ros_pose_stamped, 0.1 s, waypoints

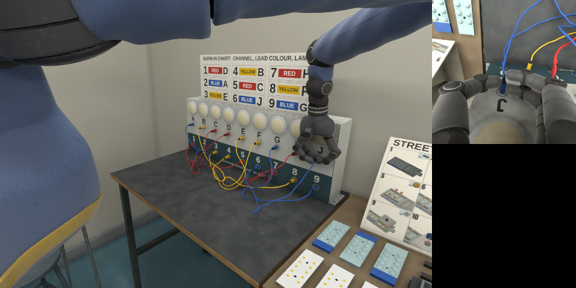R 728 -561 162, 14 -7 -99, 42 91 -1, 6, tips 0 -16 158, 15 12 159, -15 14 160. Base. Camera -148 -495 511, 89 31 -33, 32 -95 -1
pose: {position: {x: 0.7280, y: -0.5608, z: 0.1617}, orientation: {x: 0.216, y: 0.973, z: -0.021, w: 0.075}}
gripper: {position: 0.0064}
thumb: {thumb_x: 0.0000, thumb_y: -0.0160, thumb_z: 0.1583}
index: {index_x: 0.0152, index_y: 0.0120, index_z: 0.1586}
middle: {middle_x: -0.0152, middle_y: 0.0140, middle_z: 0.1595}
base: {forward: 0.0000, left: 0.0000, turn_left: 0.000}

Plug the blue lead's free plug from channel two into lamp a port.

pose: {position: {x: 0.7290, y: -0.5610, z: 0.1613}, orientation: {x: 0.216, y: 0.973, z: -0.021, w: 0.077}}
gripper: {position: 0.0183}
thumb: {thumb_x: 0.0000, thumb_y: -0.0213, thumb_z: 0.1585}
index: {index_x: 0.0152, index_y: 0.0191, index_z: 0.1603}
middle: {middle_x: -0.0152, middle_y: 0.0196, middle_z: 0.1601}
base: {forward: -0.0001, left: 0.0001, turn_left: -0.001}
